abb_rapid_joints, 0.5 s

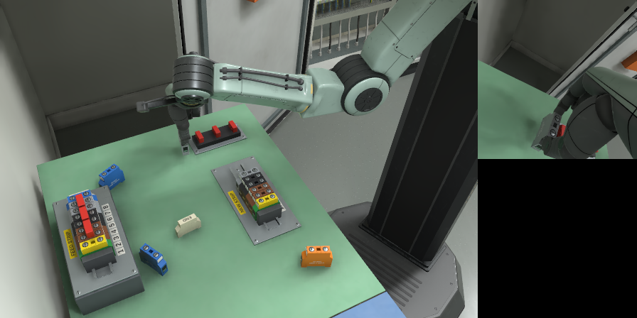R joints 32 26 83 -39 -106 79, 492 -409 78, 0 0 -100, -55 -84 0, 22, tips 20 27 148, 21 84 150, 8 52 78, -14 49 71. Torso joints 714. Base. Camera 975 227 794, -51 -48 -72, -69 73 0
MoveAbsJ [32.4,26.2,83.2,-38.9,-105.6,78.8], vmax, fine, tool0;
g_MoveTo 21.6;
Set_thumb [19.5,27.4,148.3];
Set_index [21.1,84.1,149.5];
Set_middle [7.8,52.2,78.4];
Set_ring [-13.8,49.3,71.0];
Set_torso [714.1];
Set_base [0.0,0.0,0.0];

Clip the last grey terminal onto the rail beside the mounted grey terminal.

MoveAbsJ [31.0,18.6,100.7,-35.8,-102.8,57.4], vmax, fine, tool0;
g_MoveTo 7.1;
Set_thumb [22.0,54.3,141.1];
Set_index [24.5,58.3,141.5];
Set_middle [7.8,53.6,75.7];
Set_ring [-13.8,52.0,66.9];
Set_base [-0.1,0.0,0.0];
